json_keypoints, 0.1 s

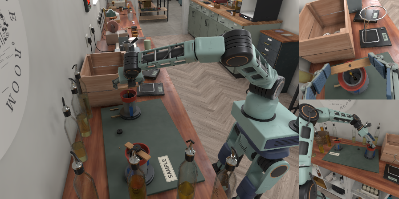R 620 -210 184, 8 -71 -70, -99 -11 0, 106. Base. Camera 629 699 691, -10 -83 -56, -99 15 -3
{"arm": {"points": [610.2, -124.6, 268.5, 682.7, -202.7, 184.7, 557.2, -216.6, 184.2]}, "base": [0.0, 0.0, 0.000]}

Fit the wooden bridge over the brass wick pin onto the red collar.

{"arm": {"points": [611.5, -119.6, 268.2, 678.7, -197.6, 183.4, 562.9, -210.5, 183.5]}, "base": [-0.2, 0.2, 0.000]}
